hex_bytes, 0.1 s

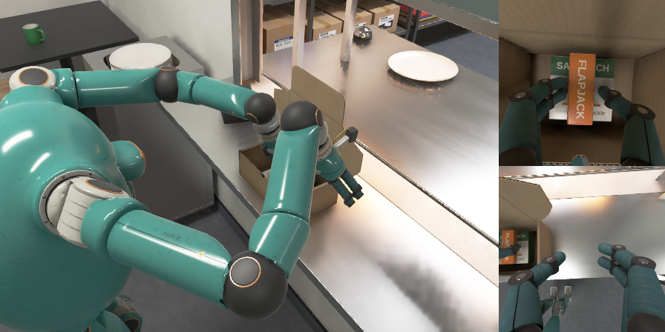R 183 641 734, 42 87 25, 51 0 -86, 48, tips 0 -33 145, 12 32 146, -12 32 146. L 96 774 961, 33 93 19, 52 -1 -86, 48, tips 0 33 146, 12 -32 147, -12 -31 146. Base. Camera 1737, -1 62 78, 100 1 0

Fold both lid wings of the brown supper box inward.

80B7F47F981C8007CF9D18008008008008008008008008008037FE7AE8008008009DE800800800800800800800800800800800800
